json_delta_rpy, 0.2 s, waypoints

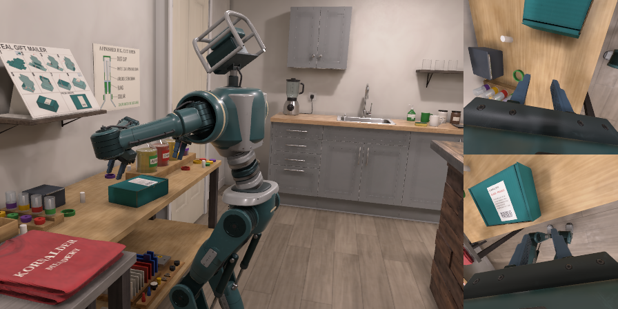R 389 -188 170, 8 37 -93, 0 -93 -37, 40. L 430 208 168, 38 -1 -92, -92 1 -38, 40. Base. Camera -599 1403 574, 40 -89 -20, -91 -41 4

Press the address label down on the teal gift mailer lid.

{"done": true}
